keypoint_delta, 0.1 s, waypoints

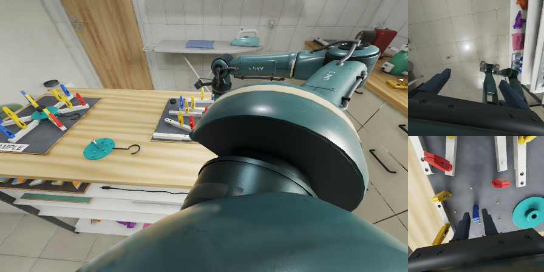R 60 394 507, -1 100 1, 6 -1 100, 27. L -374 291 -257, 0 100 0, 43 0 90, 110. Base. Head -65 45. Camera 456, 0 70 71, 100 0 0

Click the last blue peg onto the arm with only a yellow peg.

R500500500502500527499500473 L500501500499500500499499500 B500500501
